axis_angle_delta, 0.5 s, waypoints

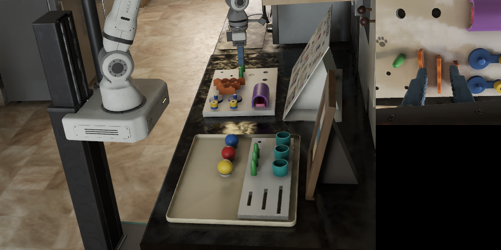R 455 208 140, 0 -1 -100, 18 -98 1, 30. Base. Camera 871 -1664 939, -29 83 -48, 96 27 -11

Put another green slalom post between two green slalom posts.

position: 5.5 -20.0 -0.8; rotation: 0.03 0.02 1.00 13.7
base: 0.0 0.0 0.0
